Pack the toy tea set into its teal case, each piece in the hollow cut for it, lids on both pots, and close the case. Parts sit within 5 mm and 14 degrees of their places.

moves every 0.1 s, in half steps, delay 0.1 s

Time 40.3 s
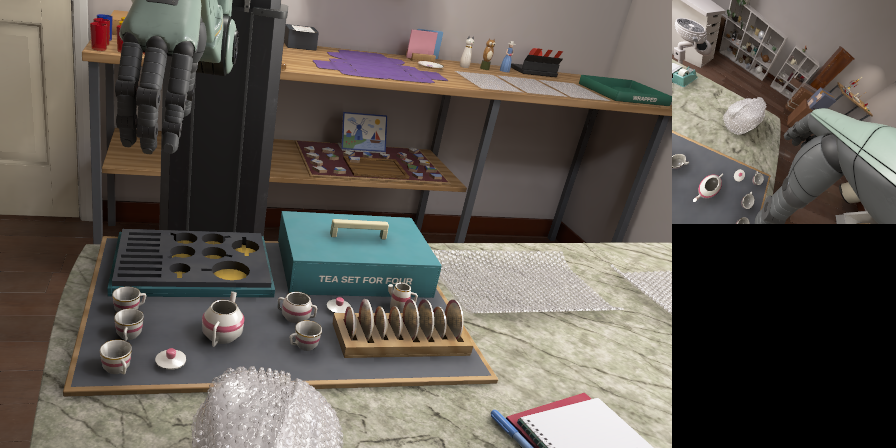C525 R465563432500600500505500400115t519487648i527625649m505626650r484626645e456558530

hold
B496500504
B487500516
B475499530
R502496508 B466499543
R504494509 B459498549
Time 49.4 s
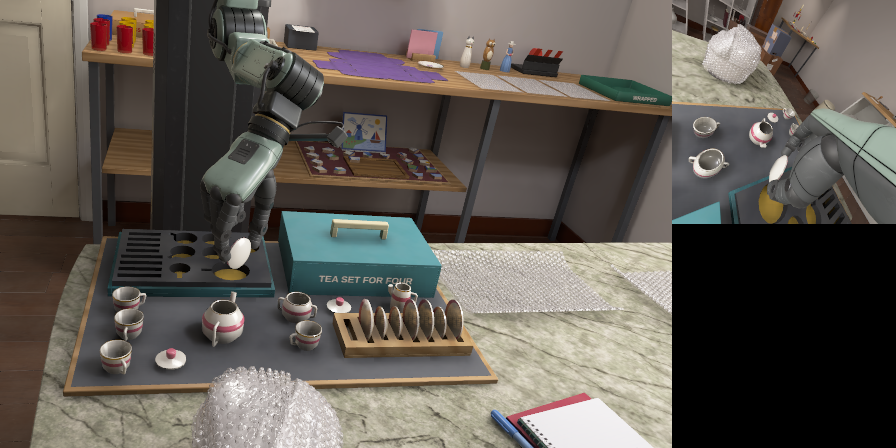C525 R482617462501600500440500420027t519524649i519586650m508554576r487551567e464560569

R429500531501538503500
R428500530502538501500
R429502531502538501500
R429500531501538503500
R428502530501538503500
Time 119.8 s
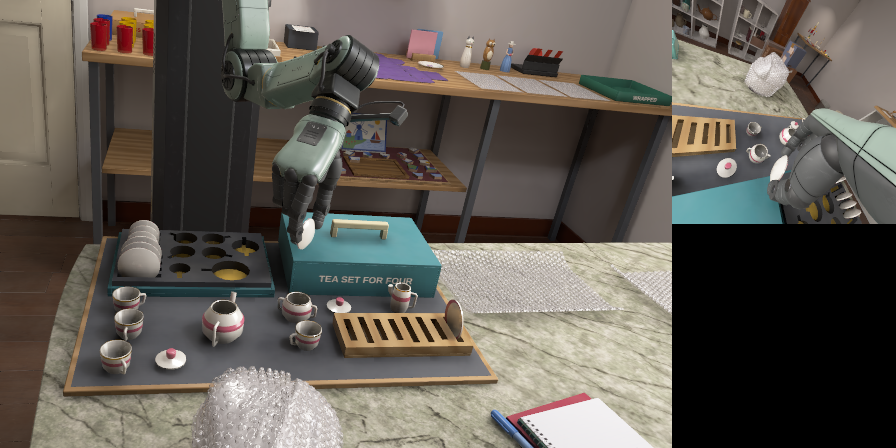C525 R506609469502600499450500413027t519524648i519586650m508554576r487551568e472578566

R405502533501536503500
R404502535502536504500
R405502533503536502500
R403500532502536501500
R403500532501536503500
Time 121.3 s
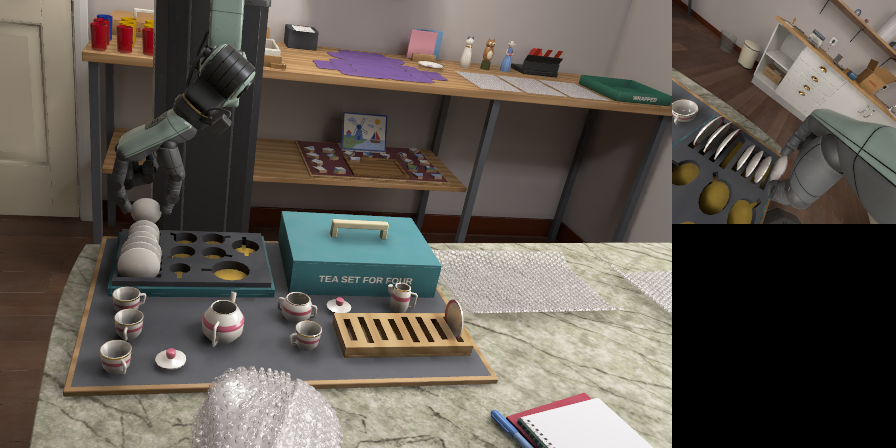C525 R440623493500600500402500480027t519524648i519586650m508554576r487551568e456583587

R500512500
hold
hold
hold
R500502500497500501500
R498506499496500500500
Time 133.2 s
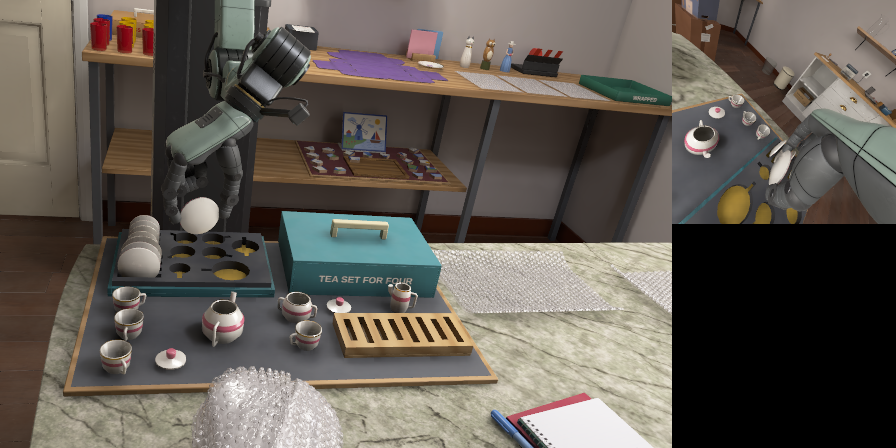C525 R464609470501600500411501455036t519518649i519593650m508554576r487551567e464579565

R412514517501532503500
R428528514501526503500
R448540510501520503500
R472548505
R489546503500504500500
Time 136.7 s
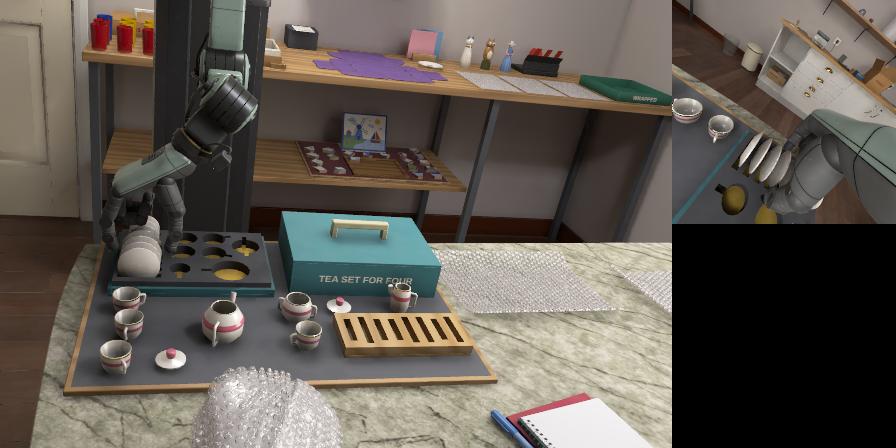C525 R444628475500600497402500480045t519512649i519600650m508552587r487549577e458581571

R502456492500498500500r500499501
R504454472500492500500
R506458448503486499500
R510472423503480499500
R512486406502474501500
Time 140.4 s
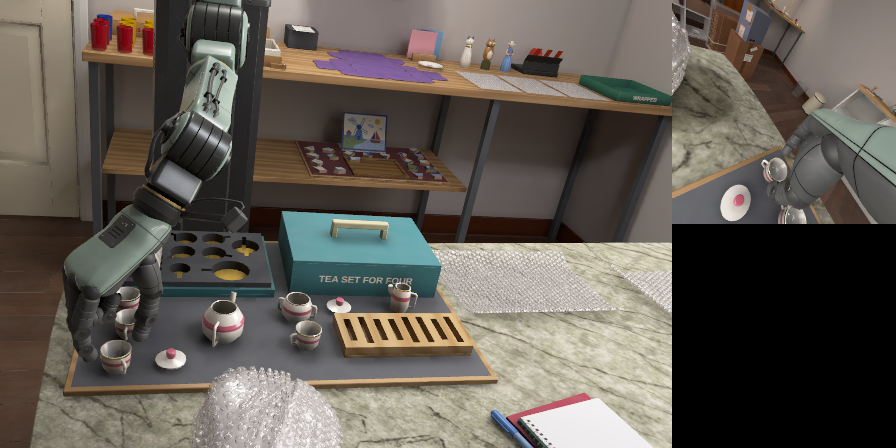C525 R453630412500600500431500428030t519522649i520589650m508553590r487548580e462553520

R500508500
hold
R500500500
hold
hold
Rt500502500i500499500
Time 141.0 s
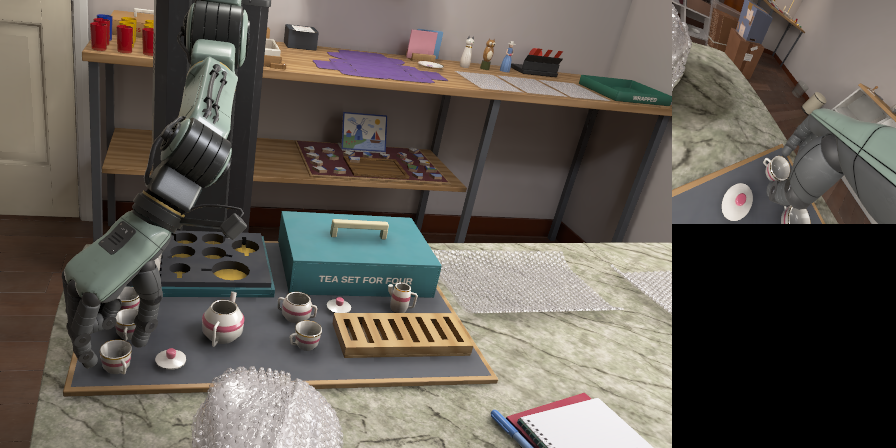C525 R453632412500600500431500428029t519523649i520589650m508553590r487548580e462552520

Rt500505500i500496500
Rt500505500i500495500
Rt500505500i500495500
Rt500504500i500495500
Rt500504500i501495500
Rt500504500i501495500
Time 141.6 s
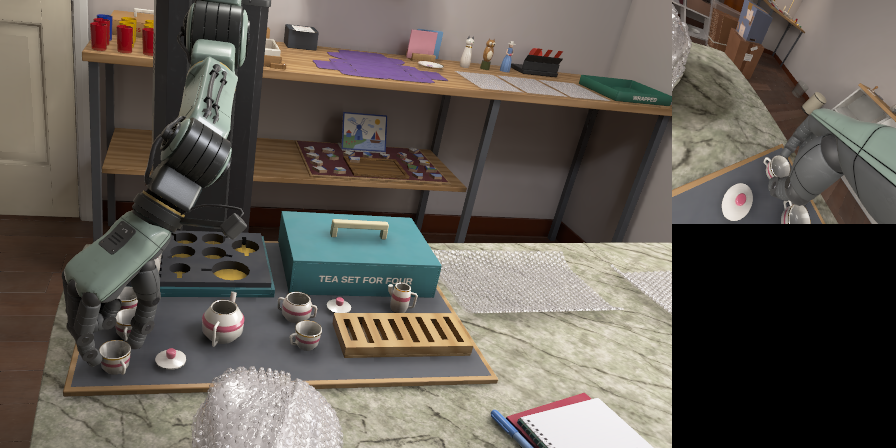C525 R453632412500600500431500428020t520529649i520583650m508553590r487548580e462552520

Rt500501499i500498499r500500499
Rt500505499i500494499m500500498r500500498
Rt501509498i501491498m500499496r500500496
Rt501510498i501491498
R500492500t501511498i501490498m500500496r500500496
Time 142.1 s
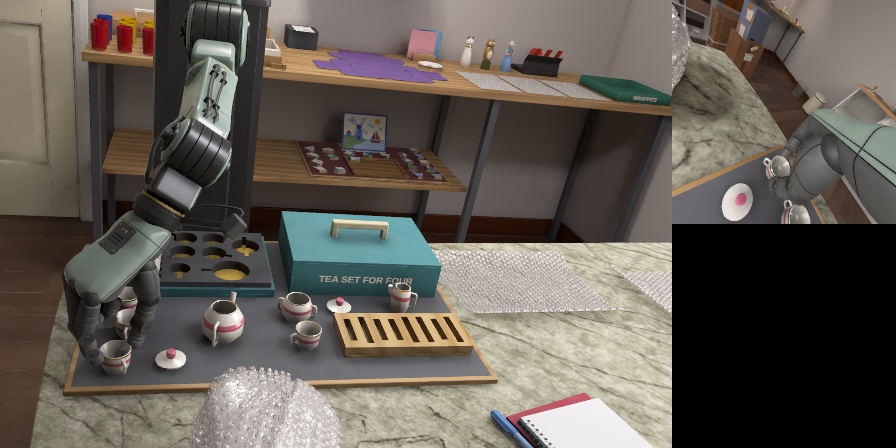C525 R453632412500600500431500428017t520530648i520581650m508552586r487548577e462552520

R501482503m500500496r500500497
R503472515500496500500m500500496r500500497
R506464529500492500500m500500496r500501497
R510460538500488500500
R512464548500486500500m500500496r500501497
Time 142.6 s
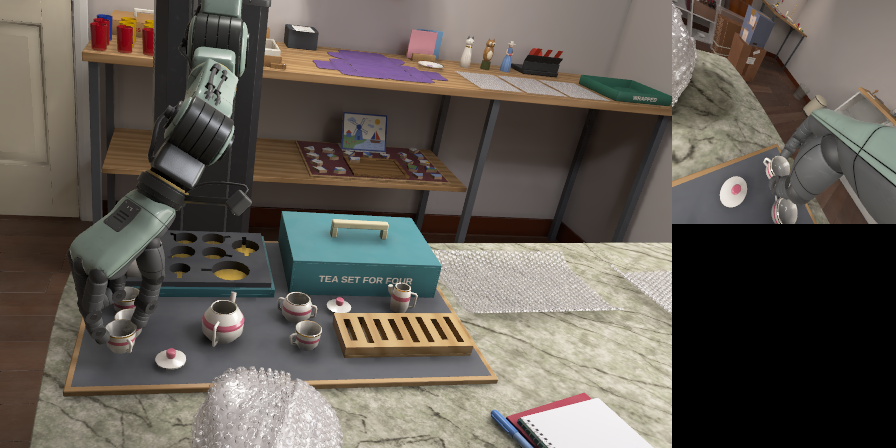C525 R454625416500600500434500425017t520530649i520581650m508552581r487549572e462558526

R514472556502484501500
R516474560502482501500m500501497r500501497
R518480573501480498500
R522488586501476498500
R524494594502472501500m500501499r500502499
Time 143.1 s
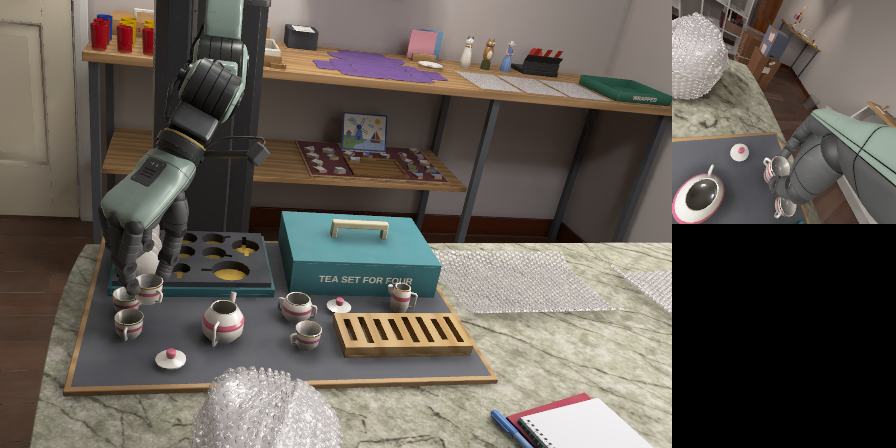C525 R459617436500600499450499413018t520530649i520581650m508553577r487550568e460574550

R526498600502470501500
R527502605503470499500
R527502605503470499500
R526504604503470499500
R527510603501470498500
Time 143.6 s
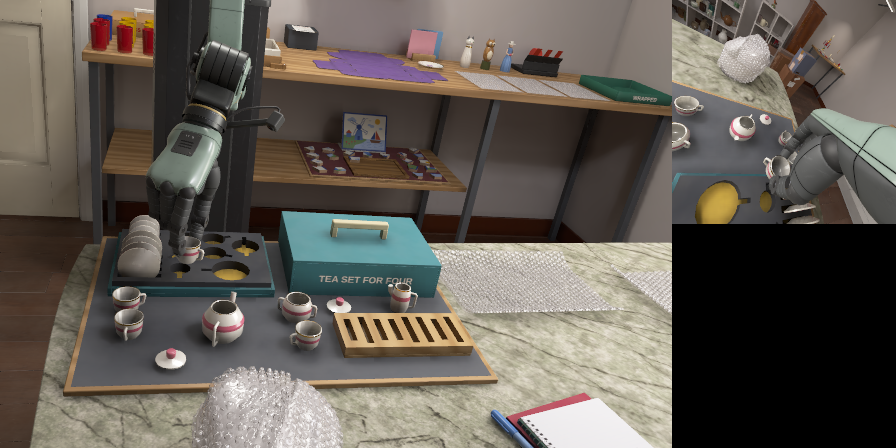C525 R466617465499600499477499403018t520530649i520581650m508554576r487552567e457582578

R524520592501472498500
R520532578503476499500
R514532552503484499500
R507526527501492498500
R503516511
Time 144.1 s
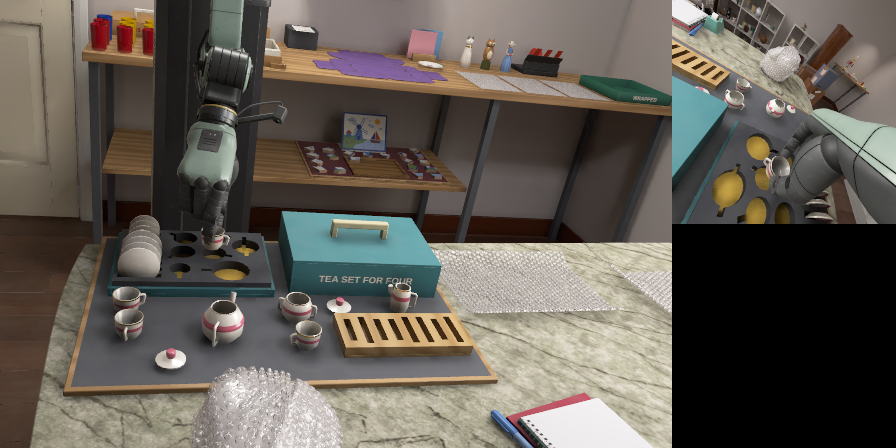C525 R471623482500600500495500400018t520530649i520581650m508554576r487552567e454583595

R501508503
hold
hold
R500502500
R499508502503502499500
R499512502
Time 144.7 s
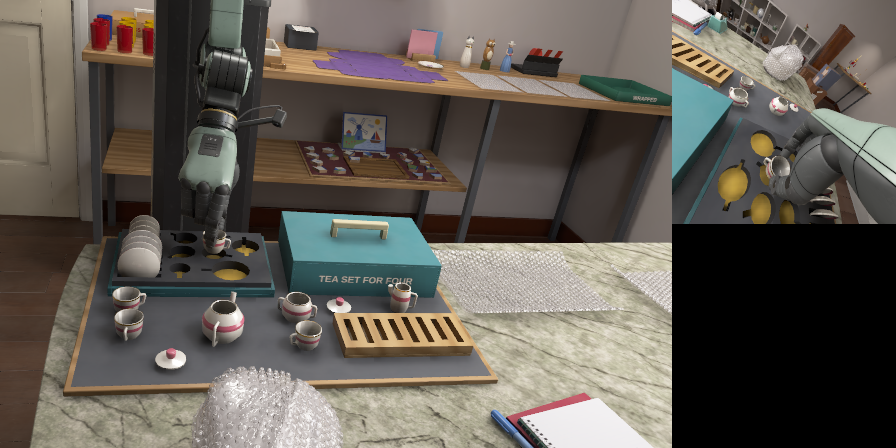C525 R471624483500600500495500400018t520530649i520581650m508554576r487552567e454583597

R500516500
R500518500
R500516500
R500512500
R500508500
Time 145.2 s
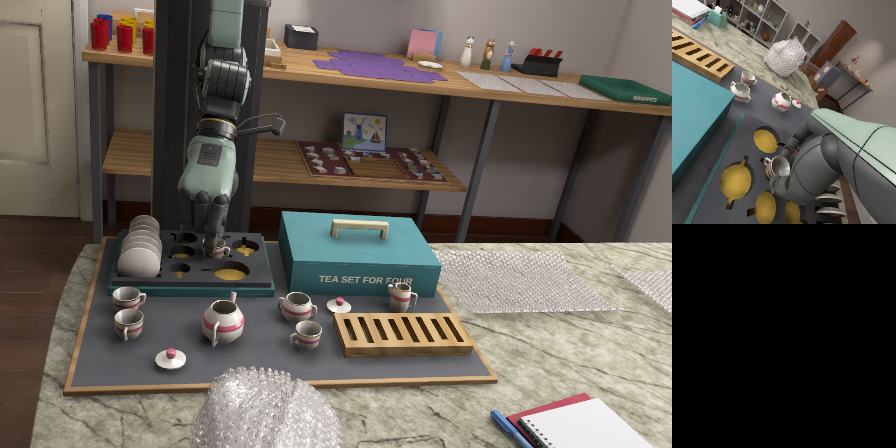C525 R471629483501600501494501400018t520530649i520581650m508554576r487552567e454583597

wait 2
Rt501508498i501493498
Rt500503500i500498500
Rt500499500i500501500
hold
Rt500499500
Rt500499500i500501500
Rt500497500i499503500
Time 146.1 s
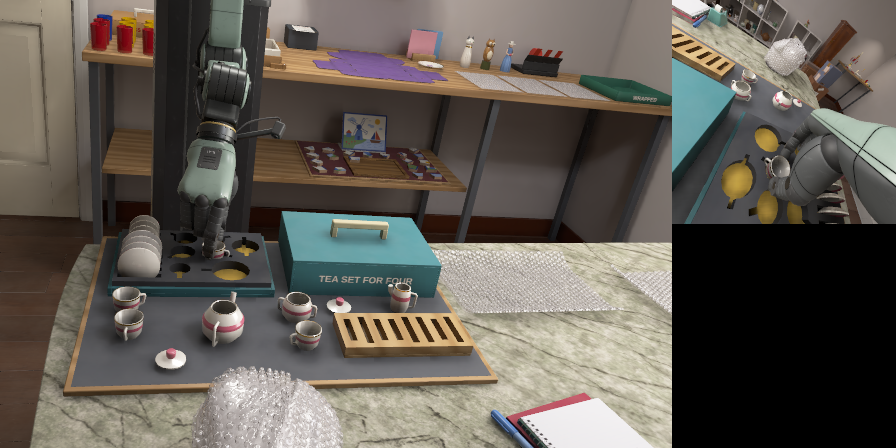C525 R471630483501600501494501400021t519528649i520583650m508554576r487552567e454583597

Rt500493500i499507500m500499504r500498503
Rt500495500i500506500m500499507r500497507
Rm500500507r500497508
Rm500500507r500499507
Rm500500506r500499505
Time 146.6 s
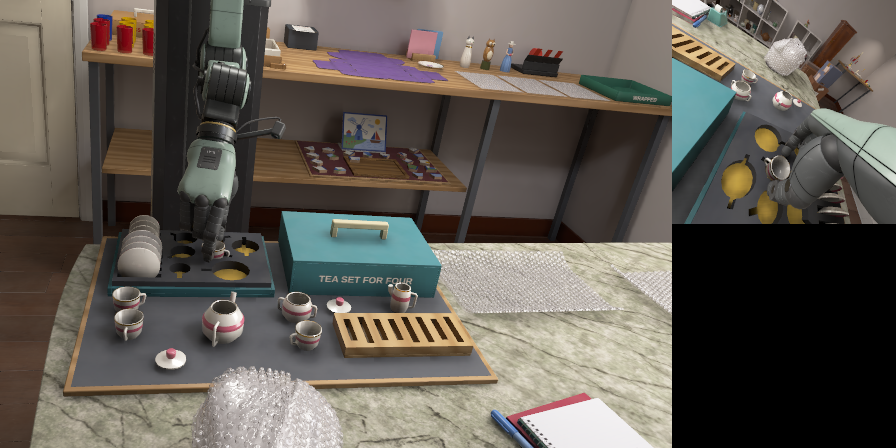C525 R471630483501600501494501400029t519523649i520589650m508553583r487549575e454583597

R500498500m500499505
R500490500r500500502
R499480497498498499500
R495466488500492500500
R491454476500486500500
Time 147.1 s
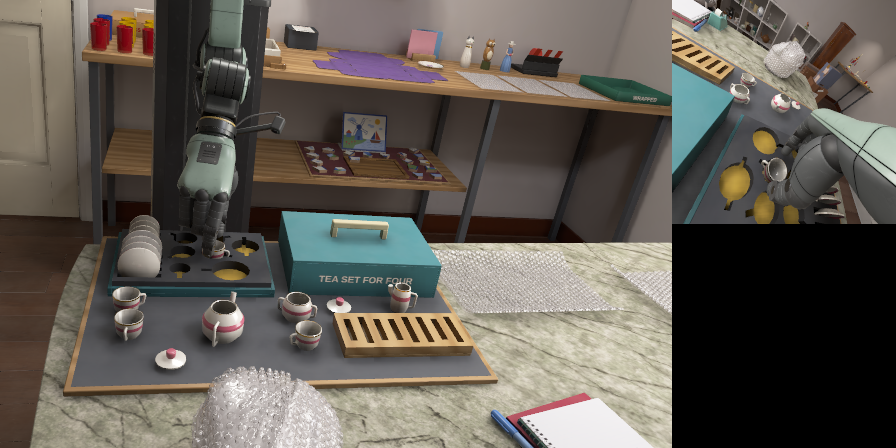C525 R471627483501600501496501400029t519523649i520590650m508552589r487548579e454583597

R486450460500478500500
R481454448500470500500
R479466440500466500500
R478480437500464500500
R478490437500464500500m500500501
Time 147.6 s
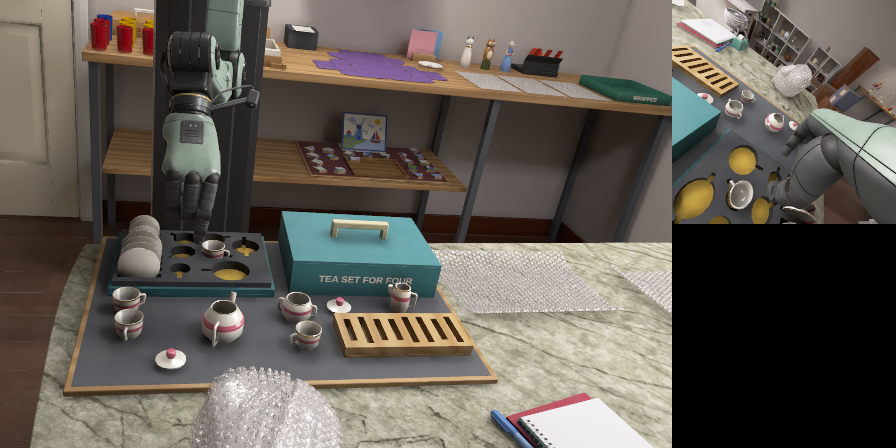C525 R466615468500600501526500403029t519523649i520590650m508552589r487549579e454582578

R477498439500464500500
R479500440500462500500
R478500437500464500500
R478500437500464500500
R477498439498464499500
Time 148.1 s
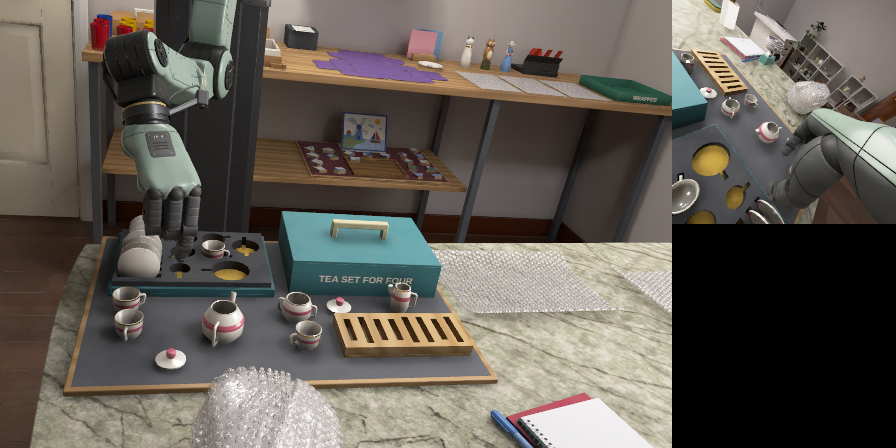C525 R460615450500600501558501419029t519523649i520590650m508552590r487549579e449576554

R477500439497464501500
R479506440497464501500
R481516448500470500500
R485524454500474500500
R488530461498476499500
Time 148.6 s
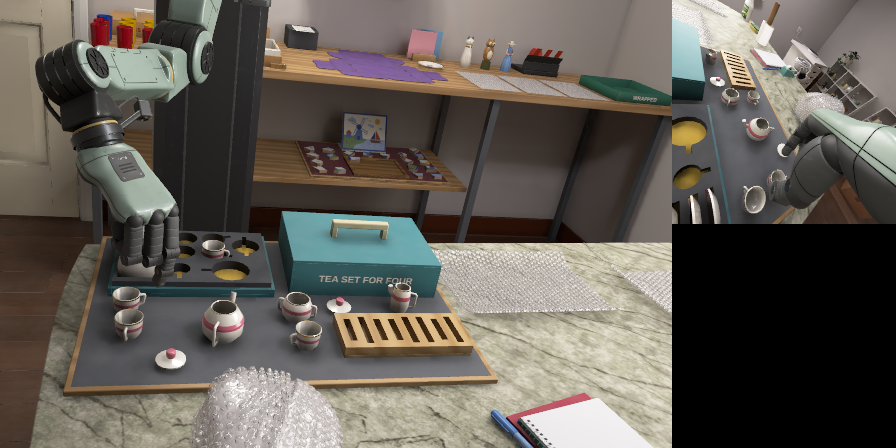C525 R454617436500600501579501439029t519523649i520590650m508552590r487549579e444565536

R488538468497482501500
R491542479499488502500
R496534491500494500500
R499520497
hold
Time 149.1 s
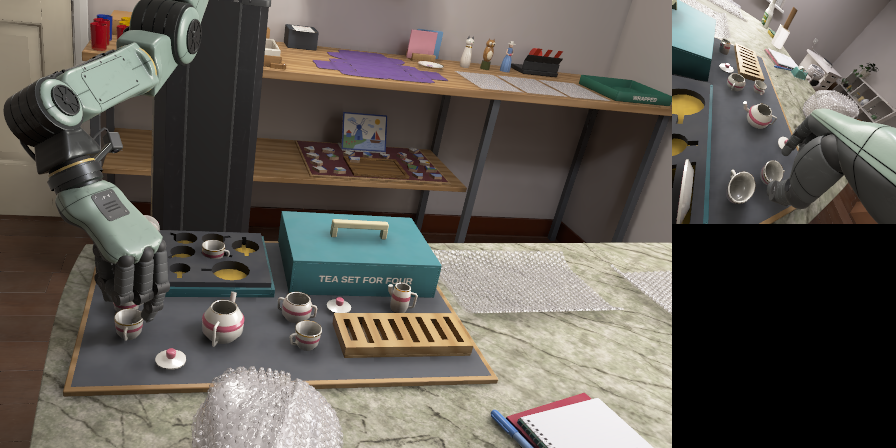C525 R452627430500600501587500450029t519523649i520590650m508552590r487549579e440554523

hold
R500500500
hold
R500502500
R500504500
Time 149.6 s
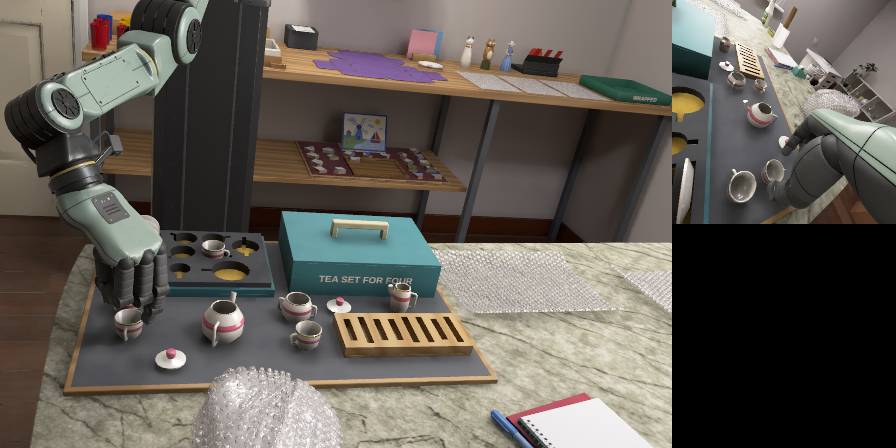C525 R452627430500600501586500450029t519523649i520590650m508552590r487549579e440554523

R499510502500498500500
R499516502
R500516500
R500514500
R500510500
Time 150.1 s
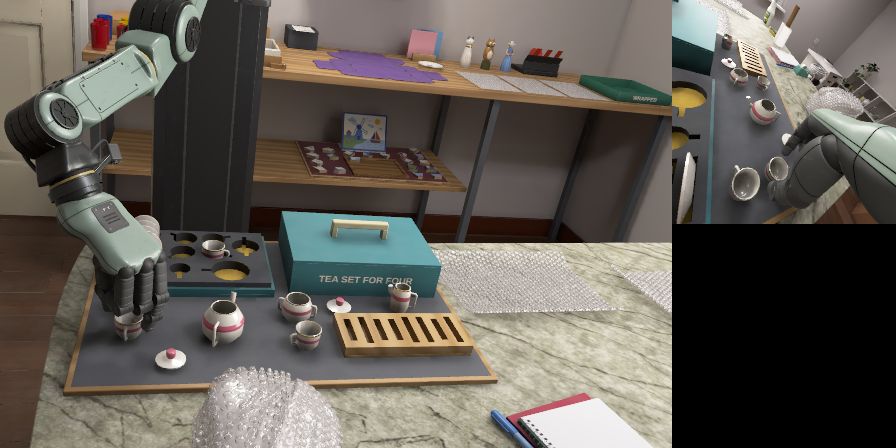C525 R452631430500600501587500451029t519523649i520590650m508552590r487549579e440553522

hold
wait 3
R502500501
R501500503
hold
hold
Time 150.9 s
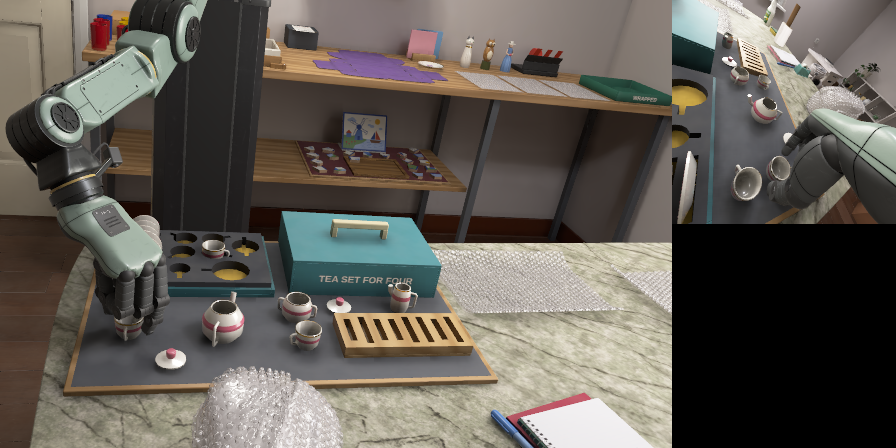C525 R452632430500600501587500451029t519523649i520590650m508552590r487549579e440553522

hold
Rt500503500i500497500
Rt500505500i500494500
Rt500505500
Rt500505500i500494500
Rt500504500i500494500
Rt500504500i501494500
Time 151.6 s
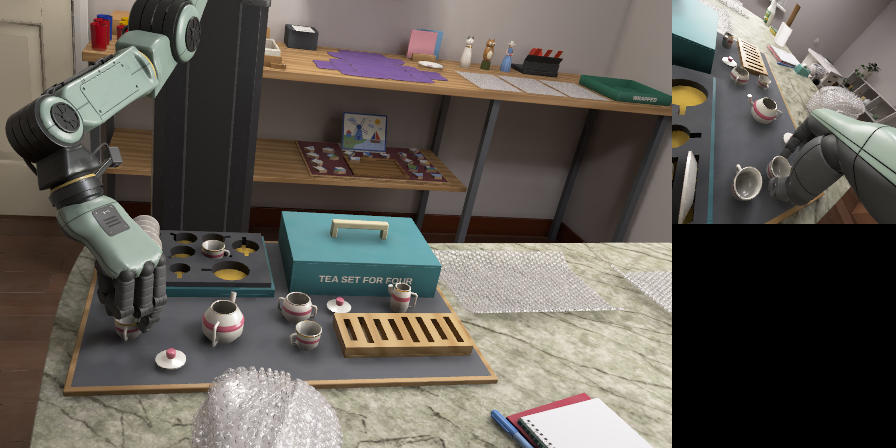C525 R452632430500600501587500451020t519529649i520583650m508552590r487549579e440553522

Rt500501500i500498500
Rt501505499i501495499m500500499r500500499
Rt501509498i501491498m500500496r500500496
Rt501510497i502489497
R500496500i501490497m500500496r500500496
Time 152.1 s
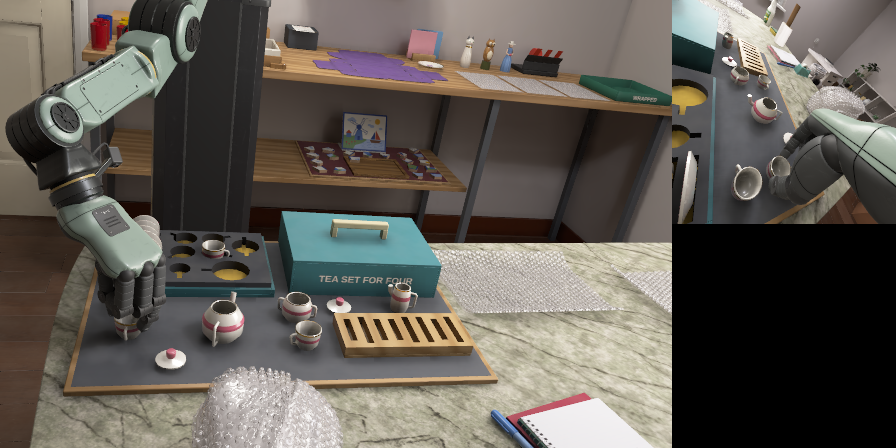C525 R452632430500600501587500451017t520530649i520580650m508552586r487549576e440553522

R502488501t500511498i501488497m500500496r500500497
R501478505499504502500t501512498i501489498m500500496r500500497
R502466517500508500500m500500496r500501497
R505458528500510500500
R505458535500512500500t501511498m500500496r500501497
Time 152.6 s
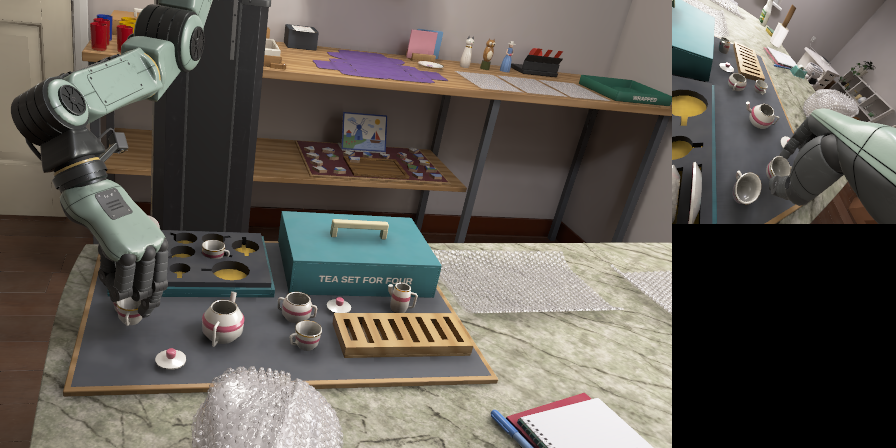C525 R453624433499600500584500446017t519530649i520580650m509552581r487549571e442560529

R506462542500516500500
R507462545500518500500m500500497r500501497
R508462551501518498500m500501498
R509462558501522498500
R509462565503526499500m500501499r500501499
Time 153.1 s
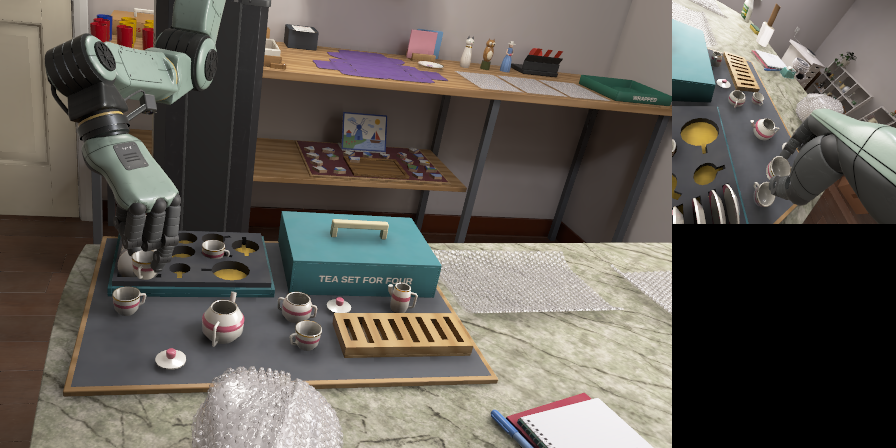C525 R455613447500600499573499432018t519530649i520580650m509553576r487551568e445572547

R511472573503528499500
R513490583502532501500
R513516590502534501500
R513540590500534500500
R513552583501532498500
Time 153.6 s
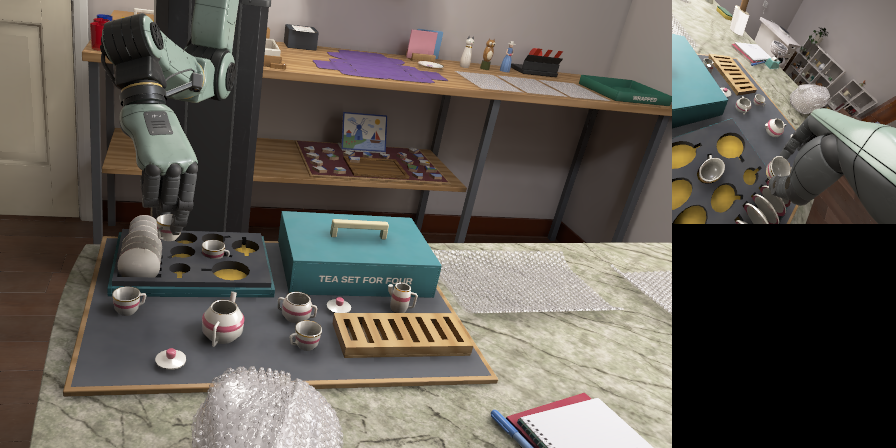C525 R457612467500600500552500414018t519530649i520580650m509554576r487552567e450580568

R511554570501526498500
R507546548502518501500
R503532527502510501500
R501518510
R499508502
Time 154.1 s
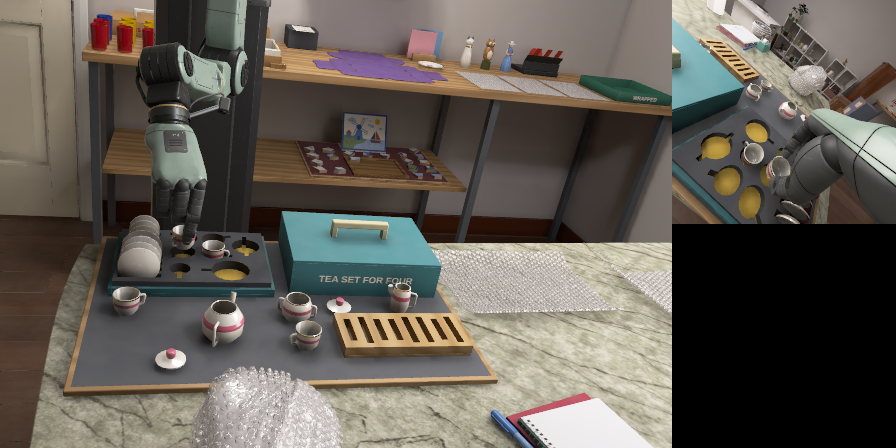C525 R459624481500600500535500406018t519530649i520580650m509554576r487552567e455583592

R500502500
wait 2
R500504500
R501508498502498501500
R500512500
R498514499499498502500
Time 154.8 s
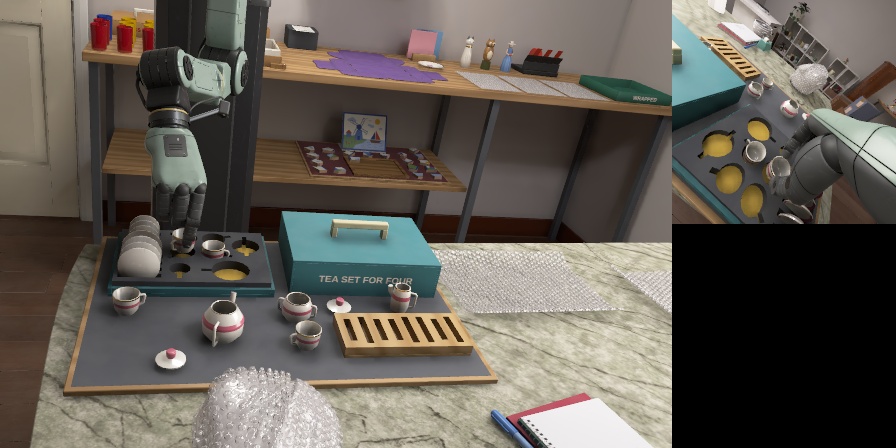C525 R460626481500600501536501407018t519530649i520580650m509554576r487552567e454583591

R500516500
R500516500
R500512500
R500508500
hold
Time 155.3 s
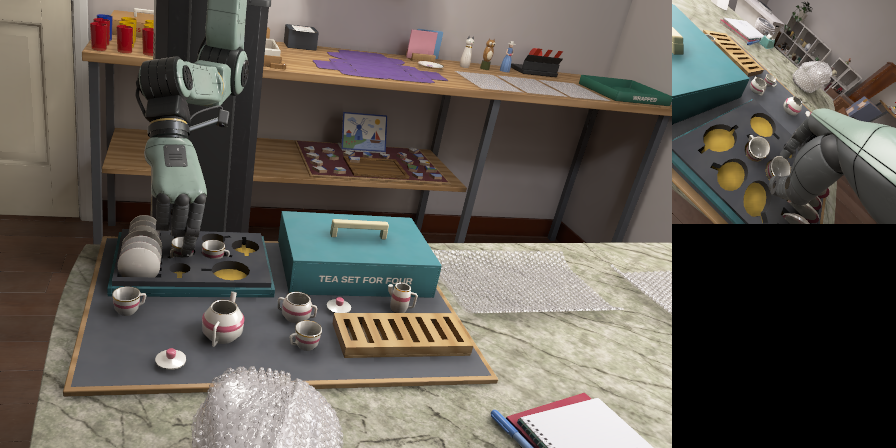C525 R459629481499600501537501407018t519530649i520580650m509554576r487552567e455583592

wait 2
Rt501506499i501494499
Rt499500500i500499500
Rt500499500i500501500
hold
Rt500499500i500501500
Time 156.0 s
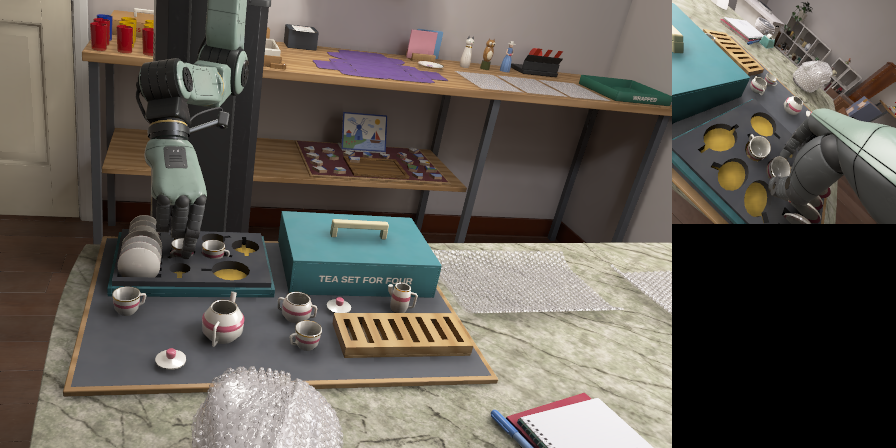C525 R459630481499600501537501407020t519528649i520581651m509554576r487552567e455583592

Ri500501500
Rt500495500i499505500m500500501r500500501
Rt500493500i499509500m500499506r500498506
Rt501490500i500510499m500500507r500497508
Rt500490500i500510499m499500507r500497508
Rt500491500i500509500m499500507r500499506
Ri500506500m500499506r500500504
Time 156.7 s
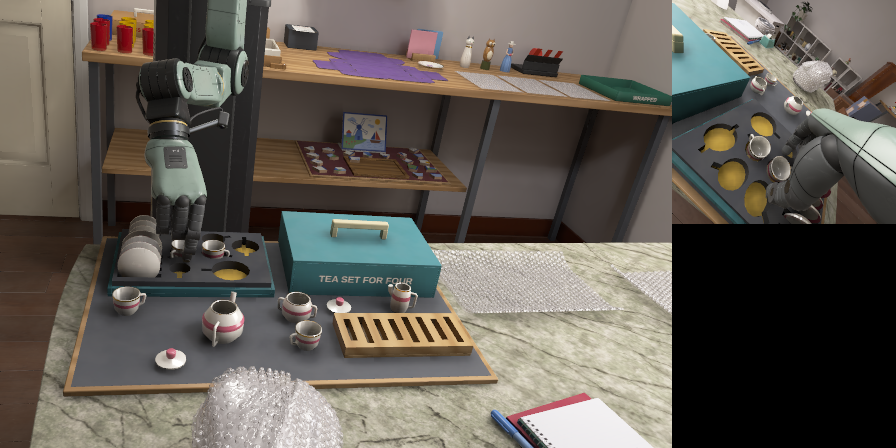C525 R459630481499600501537501407039t519516649i519595650m508553584r487548576e455583592

Rt500498500
Rm500500502
R500496500r500500501
R500488500
R502476497
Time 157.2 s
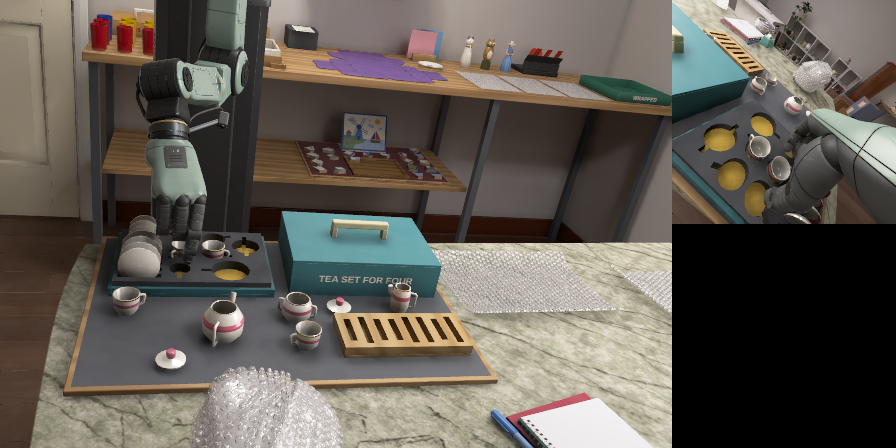C525 R459629481499600501537501407044t519513649i519599650m508553589r487548579e455583592

R506464490500498500500
R513458473500492500500
R523460451500486500500
R533470434501480498500
R543484421501476498500
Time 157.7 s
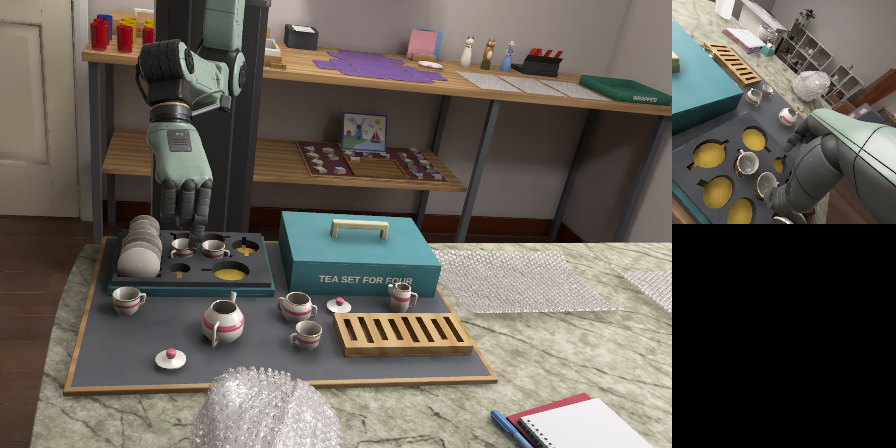C525 R463619473499600500544501410044t519513649i519599650m508553589r487548580e453582579

R547492414500474500500
R547496409498474499500
R547500409498476499500
R546500411498476499500
R541506420498476499500
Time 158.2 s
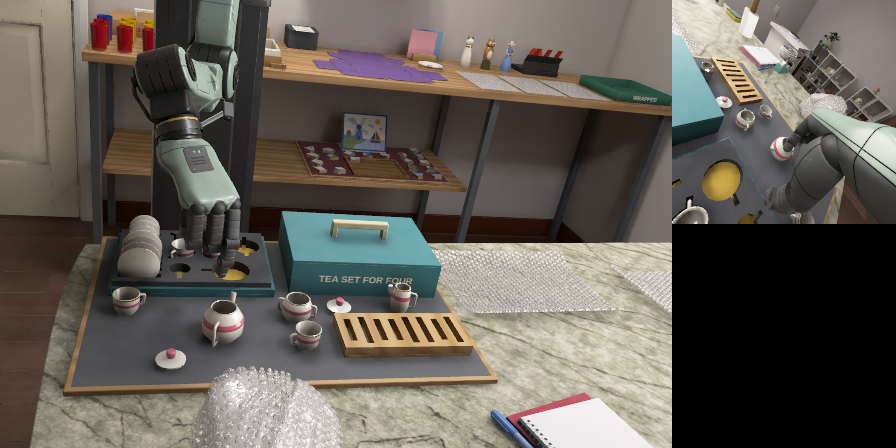C525 R475618451499600501562501422044t519513649i519599650m508553589r487548580e454576556

R535516435498480499500
R524522454497488498500
R512520475497494498500
R504514493
R500506500
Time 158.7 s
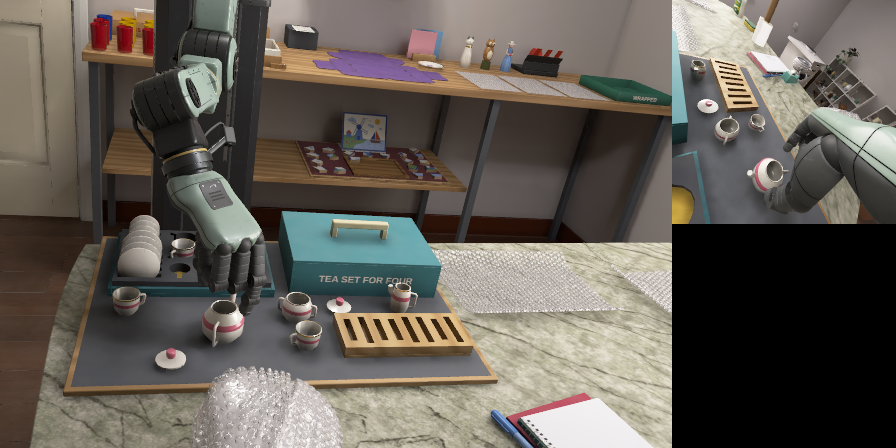C525 R483622436500600501574501433044t519513649i519599650m508553589r487548580e456567538

R499504502500500500500
hold
hold
R500504500
R500510500
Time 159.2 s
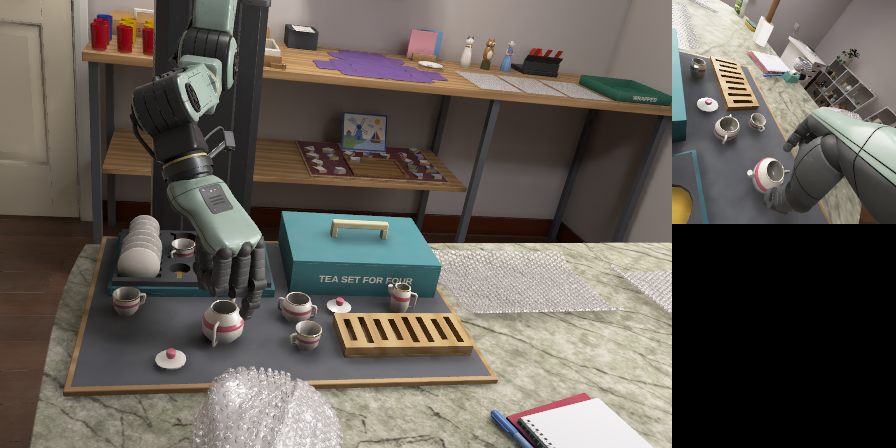C525 R483623435500600500574500433044t519513649i519599650m508553589r487548580e456567538

R500520500
R500526500
R500528500
R500526500
R499520502
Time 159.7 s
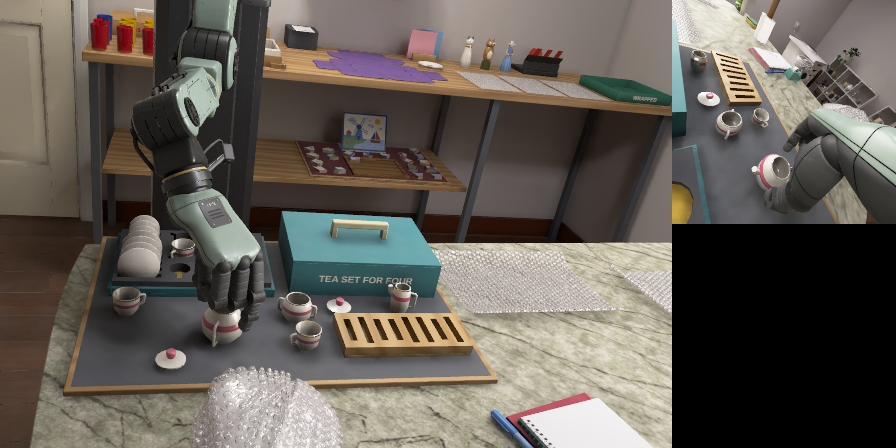C525 R483629435500600500574501433044t519513649i519599650m508553589r487548580e456567537

R500512500
R500506500
hold
hold
hold
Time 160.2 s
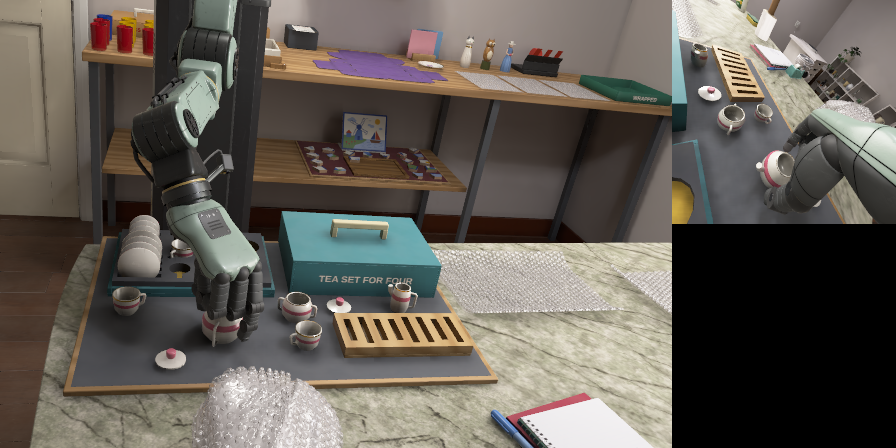C525 R483632435500600500574500433044t519513649i519599650m508553589r487548580e456567537

Rt500504500i500496500
Rt500505500i500495500
Rt500505500i500495500
Rt500504500i500495500
Rt500504500i500495500
Rt500504500i500495500
Rt501499500i500499500
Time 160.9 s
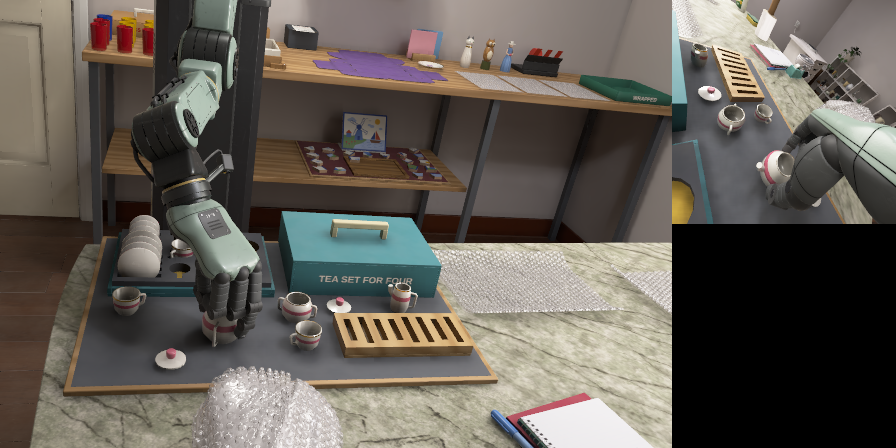C525 R483632435500600500574500433034t519519649i520591650m508553589r487548580e456567538

Rt501504499i501496499m500500499r500500499
Rt501508499i501492499m500500496r500500497
Rt500512498i501489498r500500496
R499494502m500500496r500500496
R500486504500502500500t500512499i501489499m500500496r500500497
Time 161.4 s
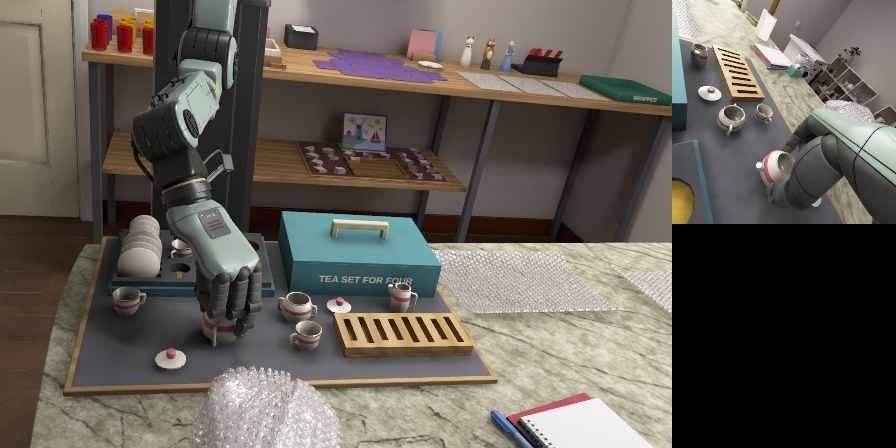C525 R483631436500600500574500433032t519520648i520590650m508553585r487548576e456567538

R500474509500508500500m500500496r500500497
R499462518500516500500m500500496r500500497
R500456525500524500500i501488498m500500496r500501497
R499458534500532500500m500500496r500501497
R498468536500536500500
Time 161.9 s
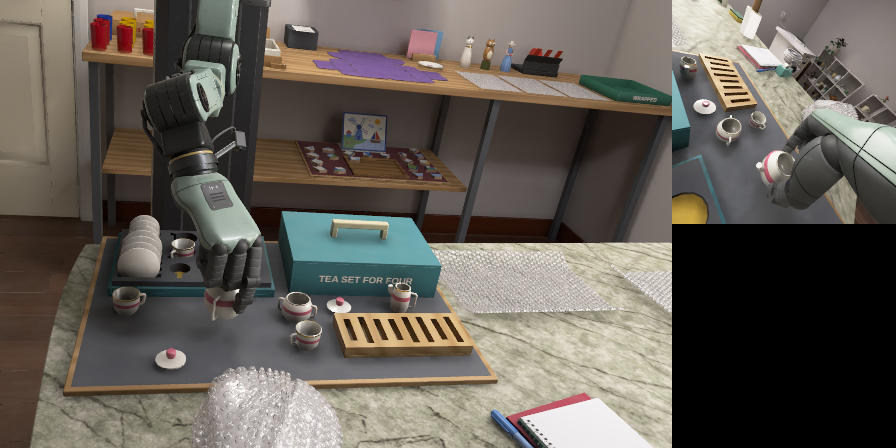C525 R483621441500600500560500420032t519520649i519590650m508553579r487549571e457573548

R497484537500536500500m500501497r500501497
R497494537500536500500
R497498537502536501500
R498500536502536501500r500502499
R498500536500534500500
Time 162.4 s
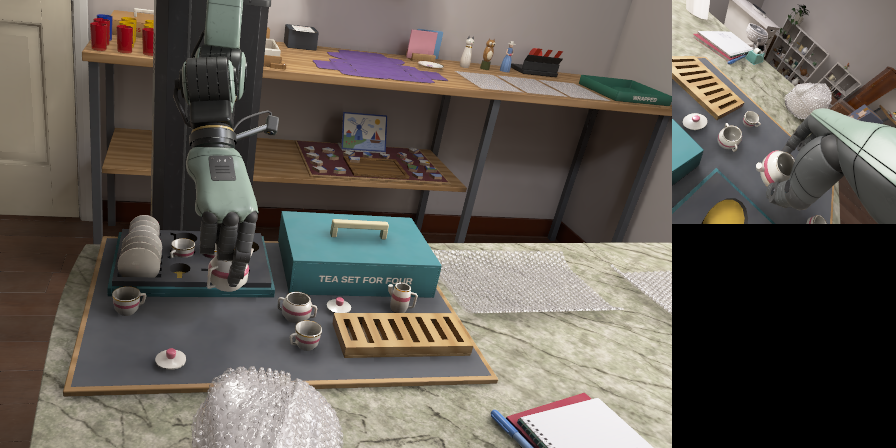C525 R482619451500600500532500405032t519520649i519589650m508554576r487550568e458578560

R497500537500534500500
R497502537500536500500
R497502537502536501500
R497500537502536501500
R497500537500536500500
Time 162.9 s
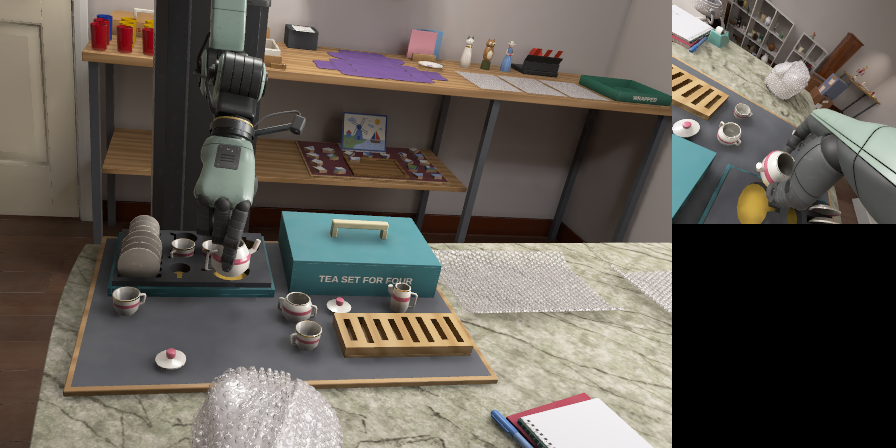C525 R481619462500600500494500400032t519520649i519589650m508554576r487552567e459581574

R497500537500536500500
R497506533502532501500
R499516527502526501500
R499522518500520500500
R499522511500512500500
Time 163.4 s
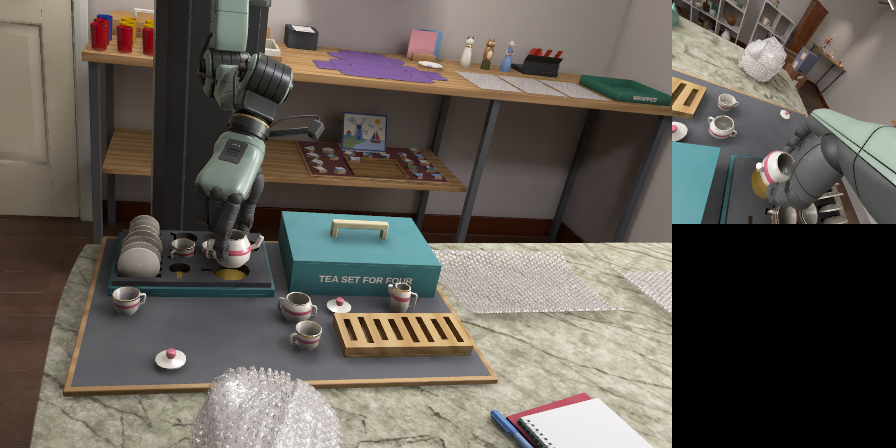C525 R481622470500600500468500405032t519520649i519589650m508554576r487552567e459582580

R499516506
hold
hold
hold
R501502498501502498500
R499506497500502496500
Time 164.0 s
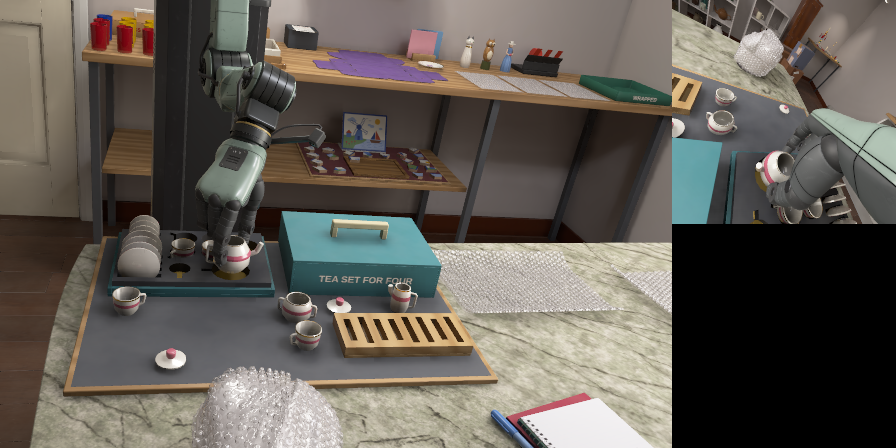C525 R480624471500600500465500406032t519520649i519589650m508554576r487552567e459582581

R498512499
R499516502
R499516502
R500514500
R500512500
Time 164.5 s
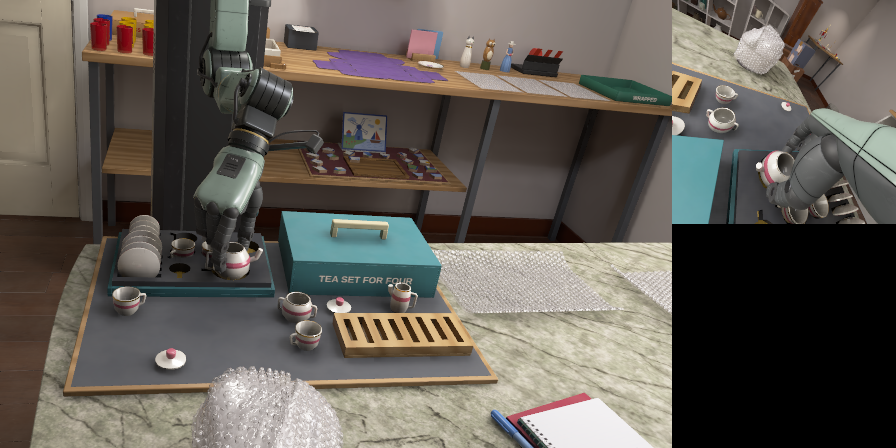C525 R480628471502600500464501407032t519520649i519589650m508554576r487552567e458582582

R500508500
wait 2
Rt500509499i501491499
Rt500503500i500497500
Rt500499500i500501500
hold
Rt500499500i500501500
Rt500499500
Rt500497500i500503500
Rt500496500i500505500m500499504r500498503
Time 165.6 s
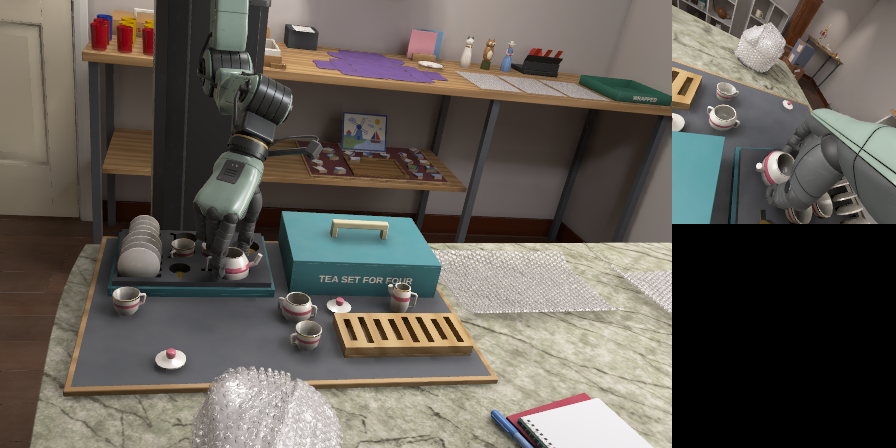C525 R480630471502600500464501407036t519518649i519592650m508554576r487552567e458582582

Rt501497500m500499507r500497507
Rt501499500m500500507r500497508
Rm500500507r500499507
R500492500t500501500m500500507r500500505
R500480500
